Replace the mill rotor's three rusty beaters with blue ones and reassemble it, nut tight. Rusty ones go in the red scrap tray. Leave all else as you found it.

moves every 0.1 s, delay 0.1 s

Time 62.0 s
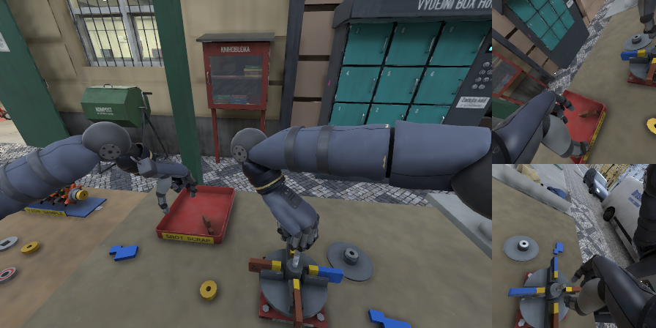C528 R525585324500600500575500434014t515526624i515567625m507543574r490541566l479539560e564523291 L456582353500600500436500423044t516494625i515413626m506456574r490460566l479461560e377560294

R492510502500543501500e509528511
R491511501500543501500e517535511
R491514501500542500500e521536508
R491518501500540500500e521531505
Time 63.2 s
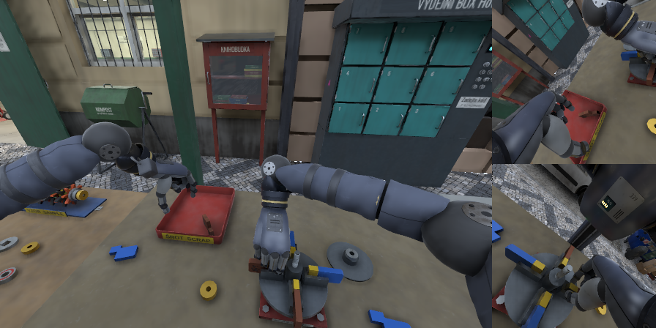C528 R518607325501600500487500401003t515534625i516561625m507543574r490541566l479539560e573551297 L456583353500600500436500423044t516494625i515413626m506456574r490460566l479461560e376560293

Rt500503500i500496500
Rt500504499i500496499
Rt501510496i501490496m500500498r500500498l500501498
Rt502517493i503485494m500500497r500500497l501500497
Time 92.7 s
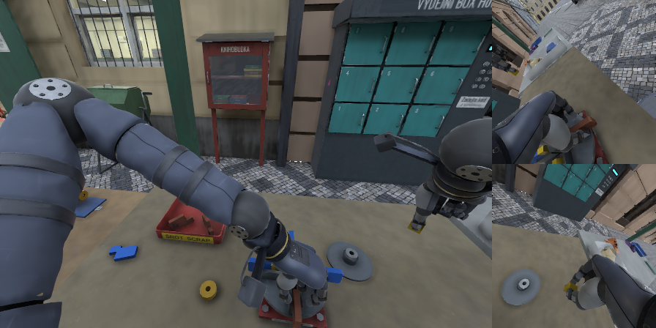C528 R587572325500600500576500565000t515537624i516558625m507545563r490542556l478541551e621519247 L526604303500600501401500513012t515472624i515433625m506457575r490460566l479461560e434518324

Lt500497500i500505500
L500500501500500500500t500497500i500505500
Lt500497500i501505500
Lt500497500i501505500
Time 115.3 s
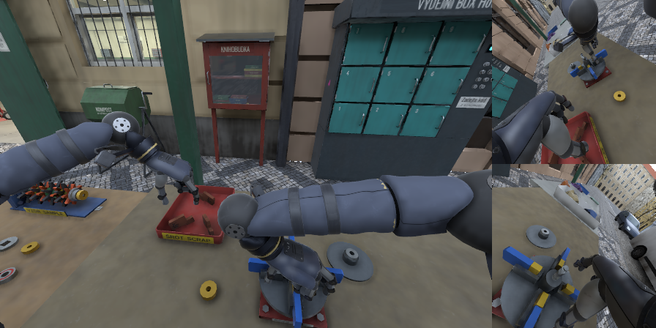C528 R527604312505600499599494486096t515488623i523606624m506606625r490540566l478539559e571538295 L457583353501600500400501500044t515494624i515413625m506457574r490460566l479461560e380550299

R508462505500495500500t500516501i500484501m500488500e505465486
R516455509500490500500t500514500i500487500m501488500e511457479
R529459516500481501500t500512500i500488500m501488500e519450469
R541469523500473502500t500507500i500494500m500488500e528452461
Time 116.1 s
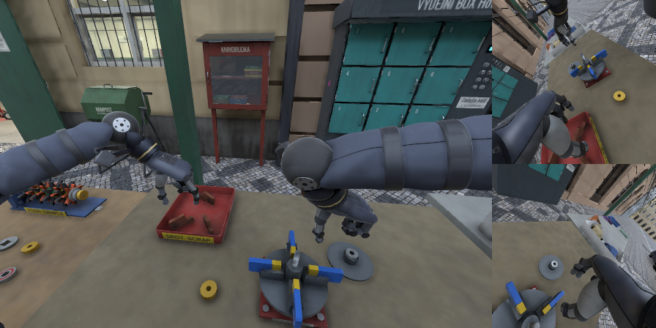C528 R549580326502600501592498538057t515512624i523583625m506584625r490540566l478539559e590512275 L457583353501600500400501500044t515494624i515413625m506457574r490460566l479461560e381550299

R548522528499467501500t500508500i500496500m500496500r500500499
R542534525500471501500t500497500i500501500m500499500r500500501
R533546520500478501500
R523554514500484500500
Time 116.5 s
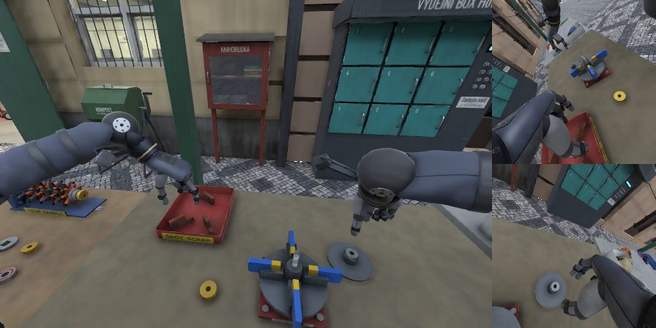C528 R569588339500600500564500577047t515517624i523579625m506580625r490540566l478539559e612524265 L456583353501600500400501500044t515494624i515413625m506457574r490460566l479461560e380551299

R513556508500490500500
R507553504500495500500
R502542501
R500528500
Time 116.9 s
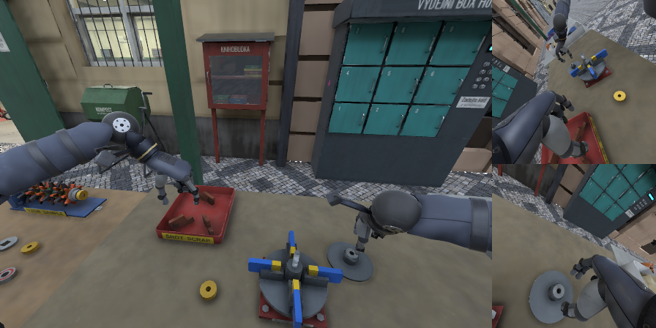C528 R577611343500600500550500587054t515512624i523581625m506581625r490540567l478539559e618537266 L456583353501600500400501500044t515494624i515413625m506457574r490460566l479461560e380550299

R499514500
hold
hold
hold
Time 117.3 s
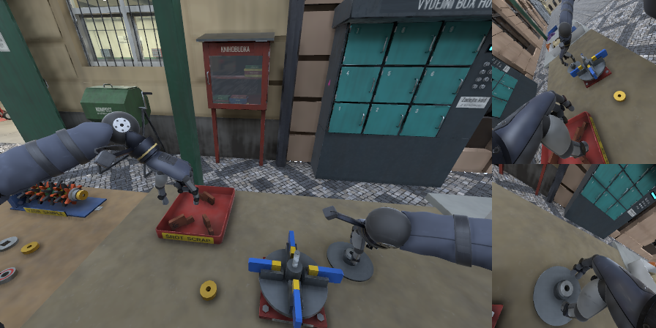C528 R577618343500600500550500587054t515512624i523581625m506581625r490540567l478539559e618541267 L457583353501600500400501500044t515494624i515413625m506457574r490460566l479461560e380550299

R499508501
R498516502t500505500i500496500m500496500
R499519501t500512500i500488500m500488500
R500515500t500512500m500488500
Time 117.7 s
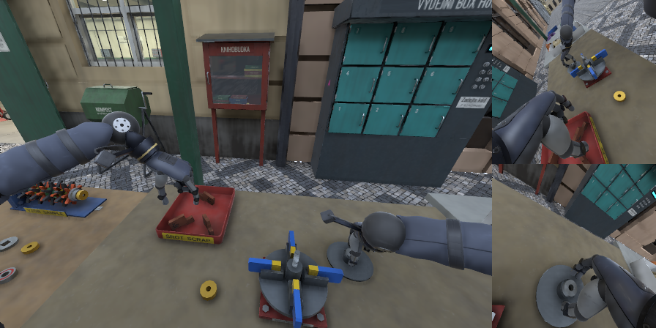C528 R576623344500600500550500587050t515514624i523579625m506579625r490540567l478539559e618543269 L457583353501600500400501500044t515494624i515413625m506457574r490460566l479461560e380550299

R500509499t500511500i500488500m500488500e499502502
Rt501502500i500500499m500500499r500500499e499498501
Rt502517496i499494498m500495497r500500497l501500498
Rt504532489i498486496m499488494
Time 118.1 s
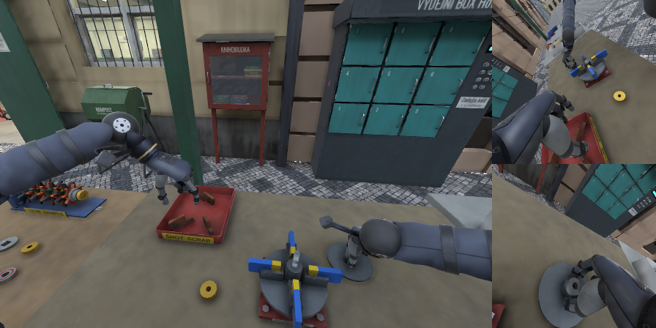C528 R576626343500600500550500587034t515521624i523571625m506570625r490540566l479539559e617545270 L457583353501600500400501500044t515494624i515413625m506457574r490460566l479461560e380551299

Rt505539484i498482494m499484493r500500497l501501497
Rt505536485r500500497
Rt505538484i498477493m499480493r500500497l501500498
Rr500500497l500500498
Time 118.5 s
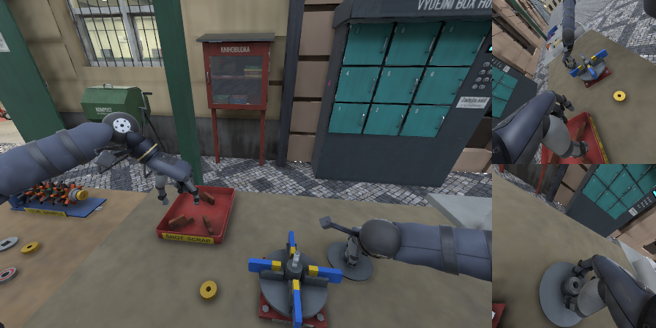C528 R576626343500600500550500587031t515524624i524571625m506570624r490540562l479540556e617545270 L457583353501600500400501500044t515494624i515413625m506457574r490460566l479461560e380551299

R500498501t505538484r500500497l500500498
R500490501
R499478500t504539484m501483493r500501497l500501498
R495463499501499500500
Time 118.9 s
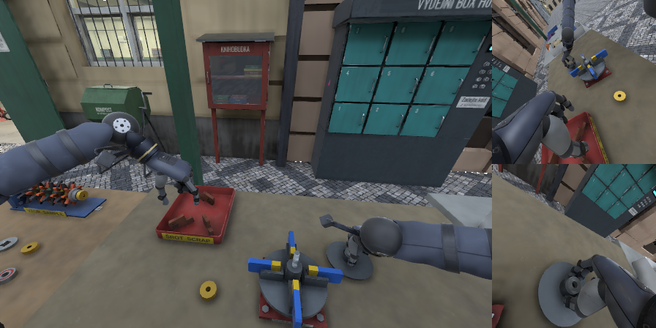C528 R576624343500600500550500587029t515524624i525571625m504567625r490540559l479540554e617544269 L456583353501600500400501500044t515494624i515413625m506457574r490460566l479461560e380550299

R489452495501497500500
R480449491500496500500r500501498l500501498
R471452488500494500500
R465457486500493500500e489474498
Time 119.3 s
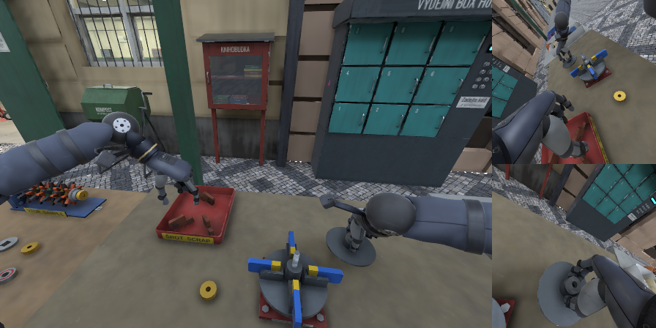C528 R570605341500600500546500589029t514525624i526571625m505567625r490541557l478541552e617536266 L456583353501600500400501500044t515494624i515413625m506457574r490460566l479461560e380551299

R462460484500492500500r499502499e488475499
R459463482500491500500e486477501
R457467481500491501500e484479503
R453474480499490501500e481482507
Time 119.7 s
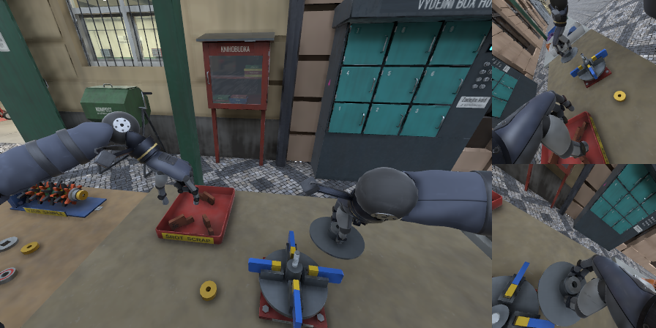C528 R553589334500600500534499594029t514525624i526571625m505567625r490543556l478542551e612525266 L457583353501600500400501500044t515494624i515413625m506457574r490460566l479461560e380550299

R452480480500490500500t505538484i495476492e479484510
R455489481500490500500e478488511
R461497484500492500500e480492512
R475507489500495501500e486499511
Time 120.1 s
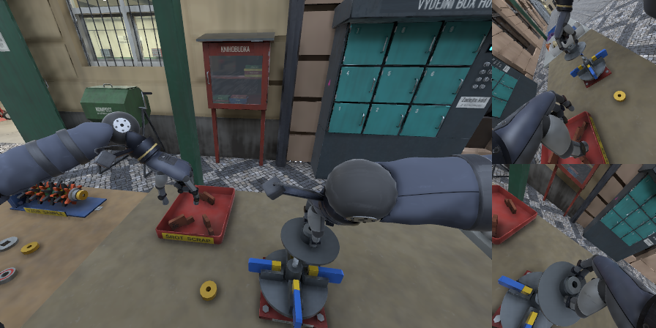C528 R534583325500600500520500598029t514525624i525571625m505567625r490543556l478542551e604518270 L457583353501600500400501500044t515494624i515413625m506457574r490460566l479461560e381550299

R489513495500498501500e494504508
R498510499e498504504
hold
hold
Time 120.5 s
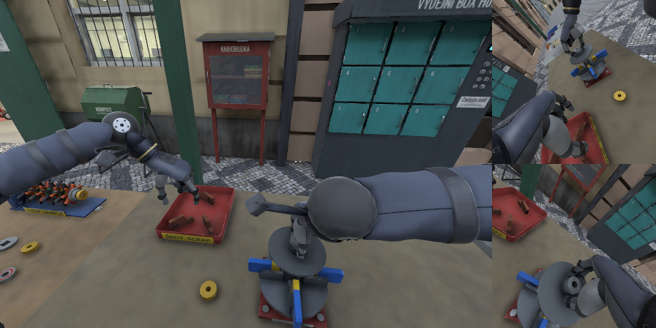C528 R529587323500600500517500599029t514525624i525571625m505567625r490543556l478542551e599519273 L456583353501600500400501500044t515494624i515413625m506457574r490460566l479461560e380550299

R500497499
hold
hold
R501498499
R501499497501500499500
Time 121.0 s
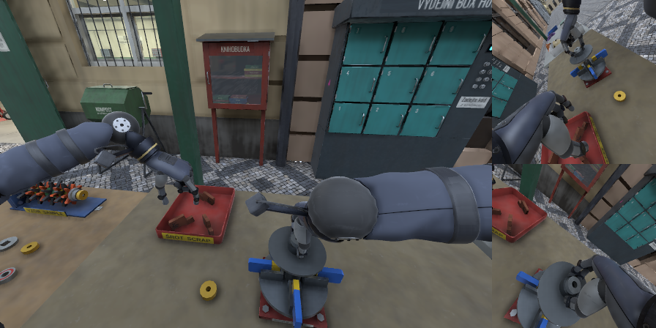C528 R529587323500600500517500599029t514525624i525571625m505567625r490543556l478542551e599519273 L457583353501600500400501500044t515494624i515413625m506457574r490460566l479461560e380550299

R501501496
R501503497
R501504499
R500503500
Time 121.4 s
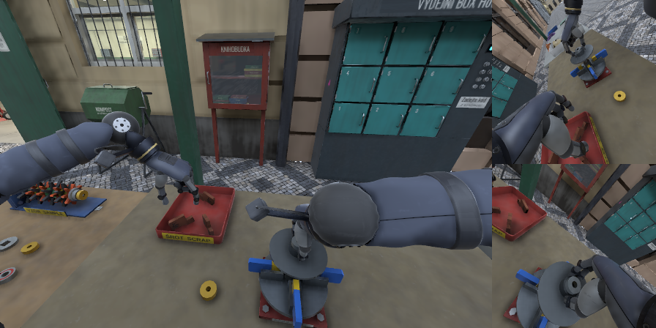C528 R529589322501600501517499599029t514525624i525571625m505567625r490543556l478542551e600519274 L457583353501600500400501500044t515494624i515413625m506457574r490460566l479461560e380550299

R500503499
R500503499
R500504499
R500504500
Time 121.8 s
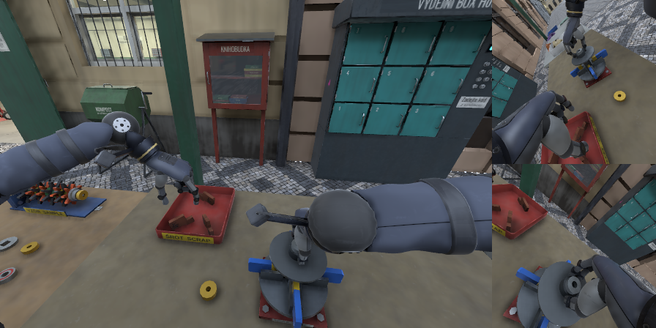C528 R529591322501600501517499599029t514525624i525571625m505567625r490543556l478542551e600520274 L457583353501600500400501500044t515494624i515413625m506457574r490460566l479461560e380550299

R500503500
R500503500
R500503499t506538484i495475491
R500503499
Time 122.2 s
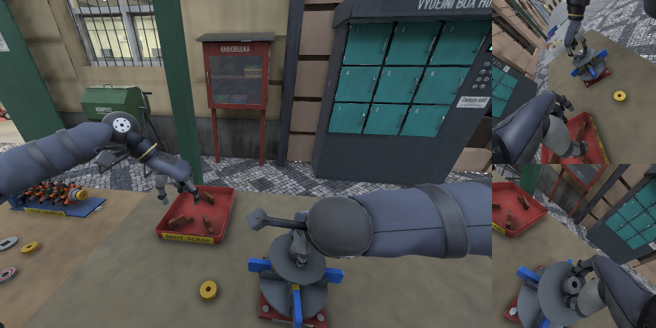C528 R529594322501600501517499599029t514525624i525571625m505567625r490543556l478542551e599521275 L457583353501600500400501500044t515494624i515413625m506457574r490460566l479461560e380550299

R500503499
R500504499
R500504499
R500503499
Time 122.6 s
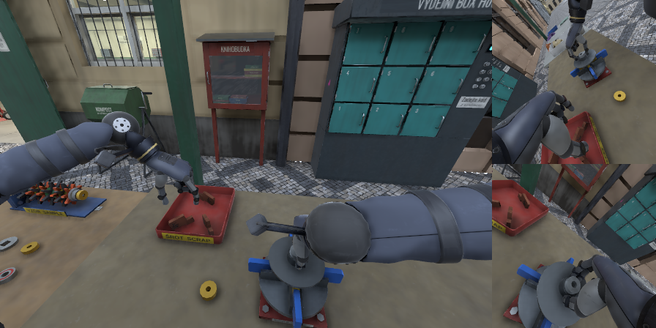C528 R529596322501600501517499599029t517524624i522571625m505566625r490543556l478542551e599523276 L457583353501600500400501500044t515494624i515413625m506457574r490460566l479461560e380550299

R499503499
R499503500t502539484i499475492m501485494
R500503500
R500503499
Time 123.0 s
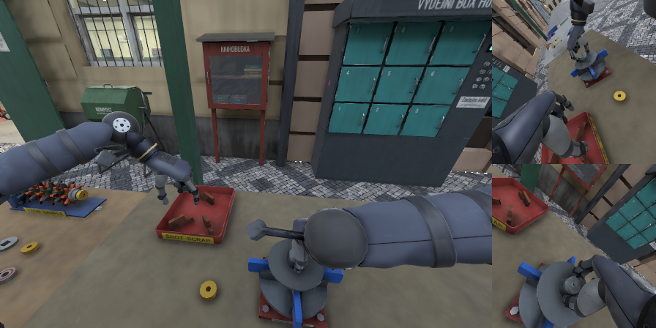C528 R529598322501600501517499599029t517524624i522571625m505566625r490543556l478542551e599524277 L456583353501600500400501500044t515494624i515413625m506457574r490460566l479461560e380550299

R500503499
R500504499
hold
R500498499
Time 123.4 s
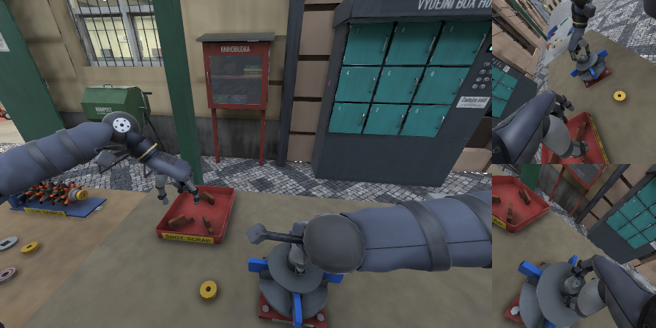C528 R529601322501600501517499598029t514524624i525570625m506567625r490543556l478542551e599525278 L457583353501600500400501500044t515494624i515413625m506457574r490460566l479461560e380550299

hold
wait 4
Rt505537485m500485493 L501500498500501500500i500501500
R500500500500499499500t502518495i497488497m500493497 L504506492500506500500t500495500i500505500
Rt500499500i500501500m499500500 L508512485500513500500
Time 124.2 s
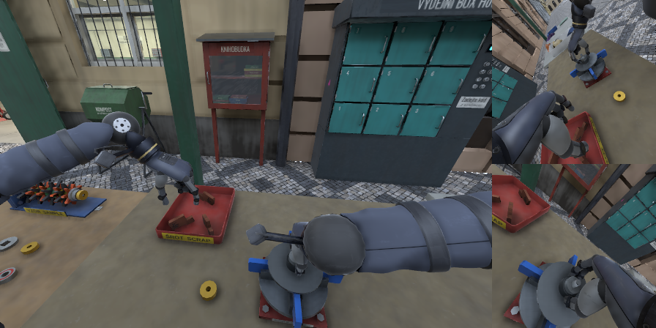C528 R529601322501600501517499599029t514524624i525571625m507567625r490543556l478542551e599525278 L457583352501600500400501502044t515494624i515413625m506457574r490460566l479461560e380550299

R500500499500500500500t500499500i500502500m500502500 L514520477500521500500i500505500
Rt500498500i500503500m500503500 L518526470500528500500t500497500i500504500
Rt500497500i500503500m501504500 L521531465500532500500t501486499i501514499m500500498r500500498l500500498
Rt500491500i500508500m500509500r500498502l500499502 L522533463500534500500t500497500i500504500m500500501r499500500l501500500
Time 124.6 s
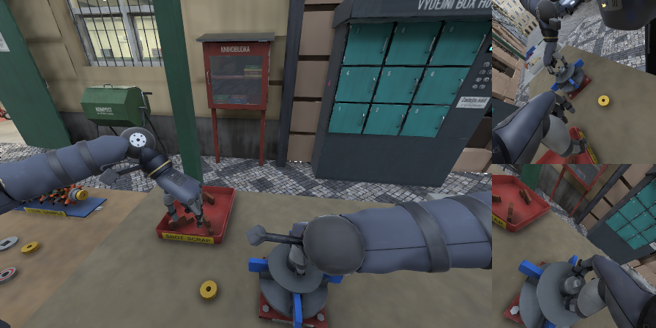C528 R529601322501600501517499599035t514522624i525574625m506570625r490543556l478542551e599525278 L463593342500600500406500535035t515488624i515420625m506457574r490460566l479461560e382551302

Rt501490500i500509500m500510500r500499504l500499503 L523533462500535500500t500502500i500497500m500500501r500500501e520497523
R500498500t501494500i499505500m500507500r500498507l501497504 L522533463500534501500r500500501l500500501e523497525
R500488500i499500500m500503500l501499505 L519534469500528500500t500504500e522502523
R501475500r500500504 L514534476499522500500e518506519
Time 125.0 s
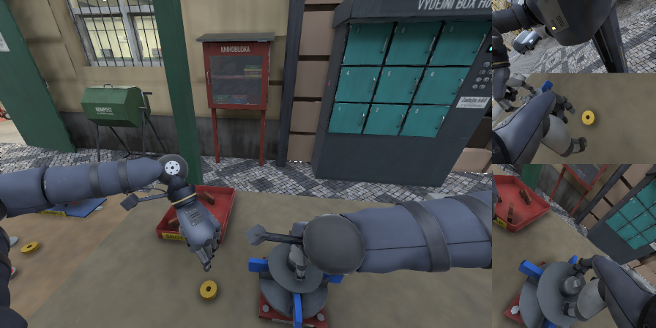C528 R529600322501600501517499599052t515513624i524582625m507580625r490541561l478539554e599525278 L473607326500600501436499577034t515487624i515420625m506457574r490460566l479461560e389551311

R503460499r500500502l500500503 L508528486499513500500e513504513
R509453497r500500502 L503521494500505500500
R528465491r500500502l500500502 L501511498
R548483485r500500502
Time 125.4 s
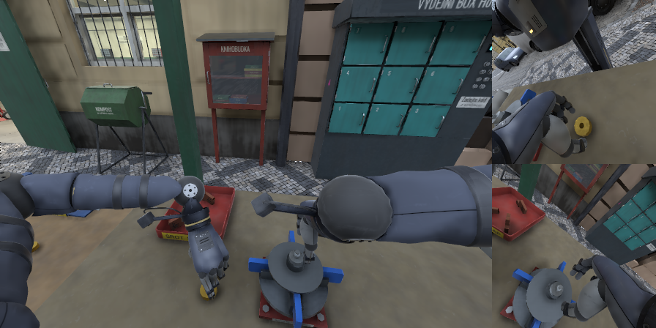C528 R533583322501600501517498599052t515513624i524580626m507580625r490541564l478539558e602518271 L476619321500600500449500586035t515488624i515419625m506457574r490460566l478461560e396553317

R560495482l501500501
R562500481499500501500r500499501e546518446
R560502481
R558502481
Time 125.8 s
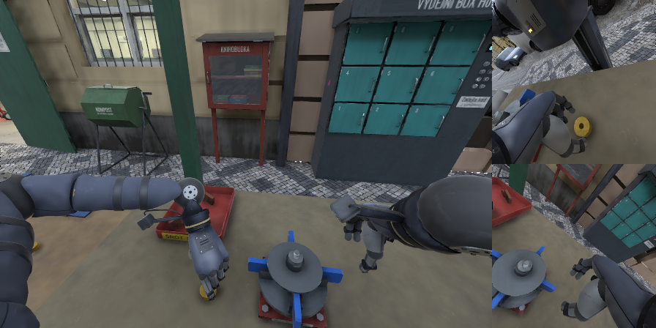C528 R557581314500600501517499599052t515513624i524580626m507580625r490540566l479539559e621523251 L476619320500600500449500586035t515488624i515419625m506457574r490460566l478461560e395553317

R559502482
R560501482
R560502481
R559502482e508531447
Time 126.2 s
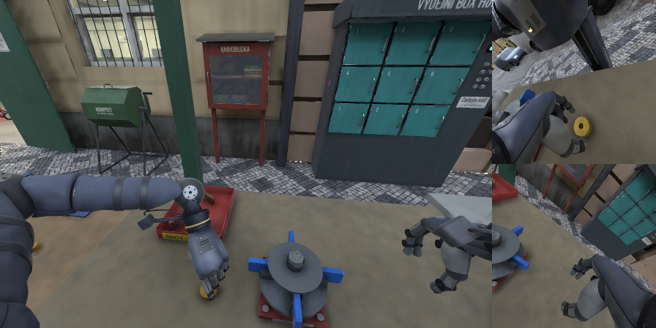C528 R583582306500600501517499599052t515513624i524580626m507580625r490540566l479539559e634537226 L476619321500600500449500586035t515488624i515419625m506457574r490460566l478461560e395553317

R556501483499500500500e503527453
R550501484
R539501488
R527501492
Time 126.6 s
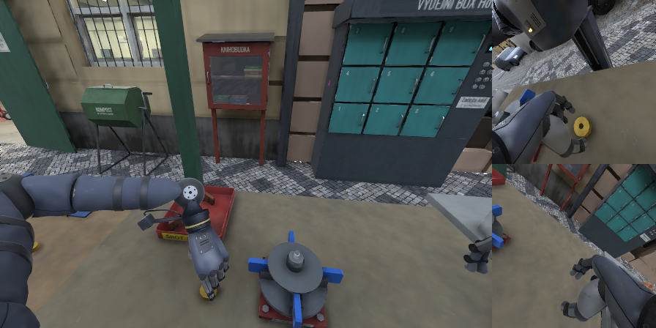C528 R607583299500600500517500599052t515513624i524580626m507580625r490540566l479539559e636550205 L476619321500600500449500586035t515488624i515419625m506457574r490460566l478461560e396553317

R514500496
hold
hold
hold
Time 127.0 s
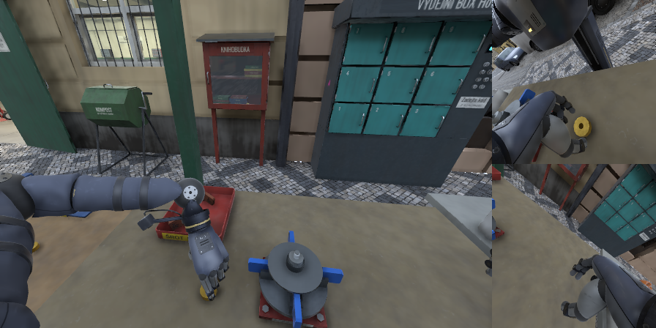C528 R612583298500600500517500599052t515513624i524580626m507580625r490540566l479539559e636553200 L476619321500600500449500586035t515488624i515419625m506457574r490460566l478461560e396553317

hold
L501508500
L503516499t500494500i500504500
L502518499t500487500i500512500
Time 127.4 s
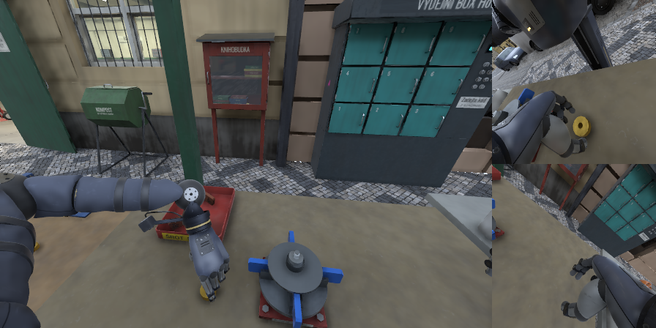C528 R612583298500600500517500599052t515513624i524580626m507580625r490540566l479539559e636553201 L476621321500600500449500586035t515488624i515419625m506457574r490460566l478461560e396554317

L500515500t500487500i500512500
L500509500t500489500i500512500
Lt501498499i501503499
Lt502492498i502510498m500500497r500499498l501499498
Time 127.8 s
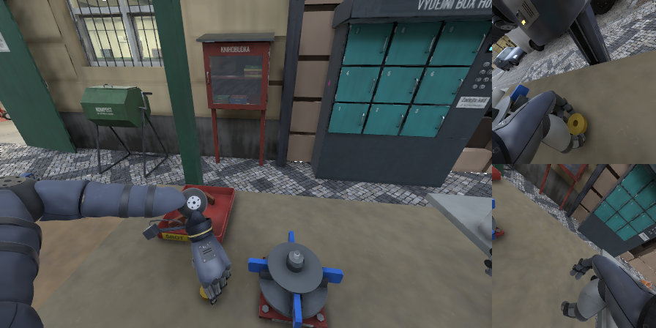C528 R612583298500600500517500599052t515513624i524580626m507580625r490540566l479539559e636553200 L477626321500600500449500586023t514480625i515427626m506457574r490460566l478461560e397556319

Lt502485496i502515496r500500497
Lt501489498i501510498m500500497r500500497l501499497
Lt501495499i500505499m500500497r500500497
Lm500500497r500500497l500500498
Lm500500497r500500497l500500498
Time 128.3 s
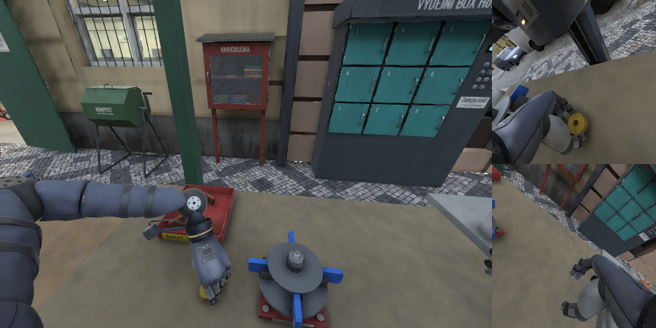C528 R612583298500600500517500599052t515513624i524580626m507580625r490540566l479539559e636553200 L477627320500600500449500586023t515480624i515428625m506457570r490460562l479460556e397556319

Lt500492499i500508499m500500497r500500497l500500498
hold
Lm500500497r500499498l500499498
hold
hold
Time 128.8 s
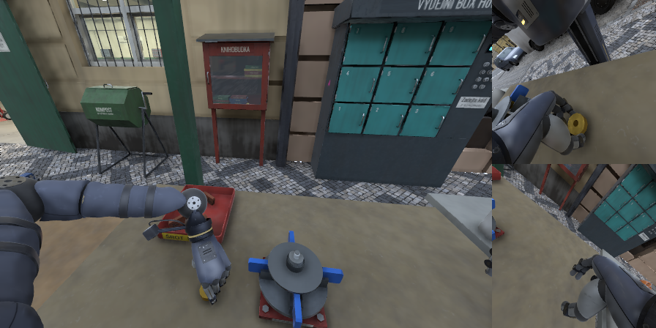C528 R612583298500600500517500599052t515513624i524580626m507580625r490540566l479539559e636553200 L477627320500600500449500586023t515480624i514428625m506457566r490459559l478459553e397556319

Lm500499498r500499498l500499498
hold
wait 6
L500488500
L501474500500499500500
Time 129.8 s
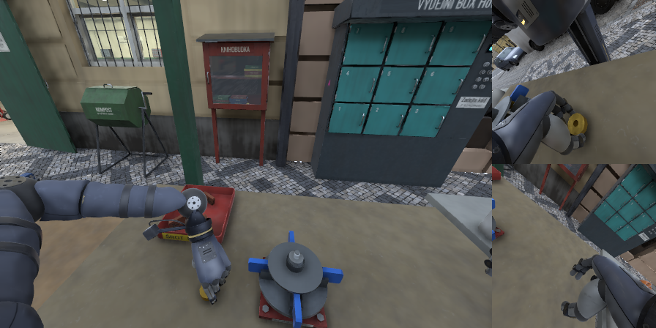C528 R612583298500600500517500599052t515513624i524580626m507580625r490540566l479539559e636553200 L477626320500600500449500586023t515480624i514428625m506456563r490458557l478458551e397556318

L506460500500491500500
L513452500500482500500t499491498i502509498r499499500e494482492
L522455501500471500500t499489498i502510498
L529464501500461500500t500488498i502512497
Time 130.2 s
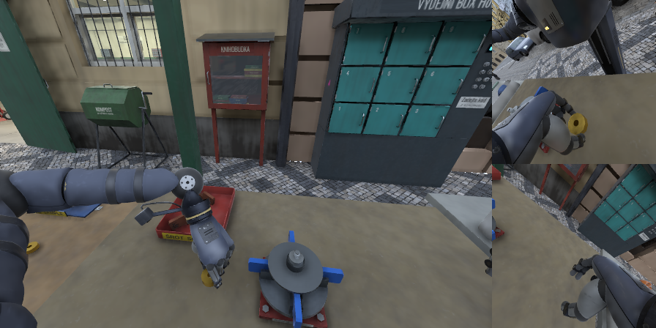C528 R612583298500600500517500599052t515513624i524580626m507580625r490540566l479539559e636553200 L481608321500600500434499575023t514480624i515428625m506456563r490458556l478458551e395551316

L532469501500457500500t501486497i502513497m500499499r500499499
L531472501500457500500t502484497i502515496e500480496
L530475501500460499500t502482496i502516496e506473498
L528479501500463499500e512468500
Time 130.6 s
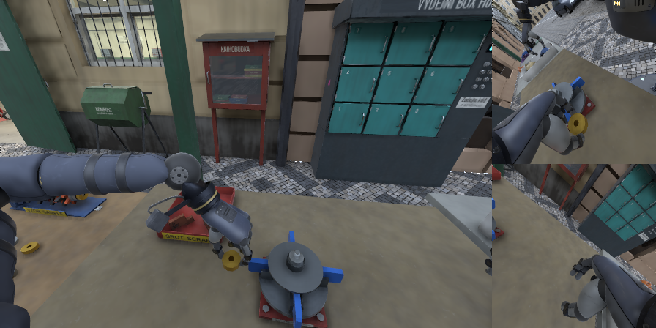C528 R612583298500600500517500599052t515513624i524580626m507580625r490540566l479539559e636553200 L494596321499600500402499522023t514479624i516429625m506455563r490457556l478458551e394544314

L526482501500464500500e518465502
L526485501500464500500e524463503
L526487501500465499500e531463504
L526489501500464499500e538465506
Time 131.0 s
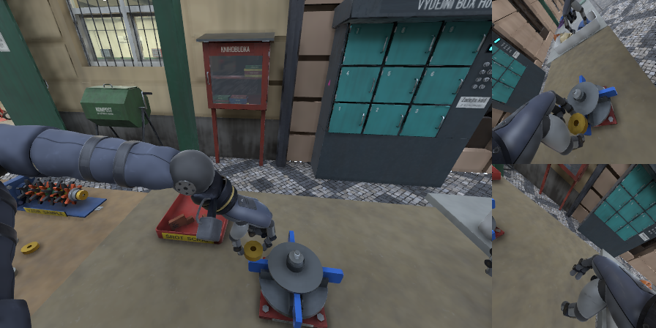C528 R612583298500600500517500599052t515513624i524580626m507580625r490540566l479539559e636553200 L506588322499600500405499470022t514479624i516429625m506455563r490457556l478458551e402529314

L526491501500463500500e545468508
L528492501500461500500e556467506
L531493502500459499500e567465501
L531494501500459499500e571468496
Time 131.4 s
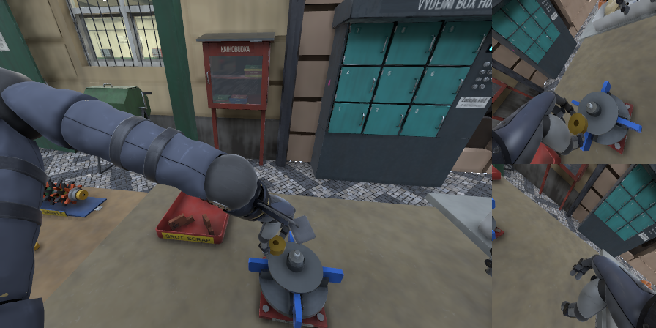C528 R612583298500600500517500599052t515513624i524580626m507580625r490540566l479539559e636553200 L517585322499600500435499424022t514479624i516429625m506455563r490457556l478458551e421514317

L529496500500461500500e568475492
L521503500500470500500t503483496e554487493
L512512500500482499500
L504513501500492499500
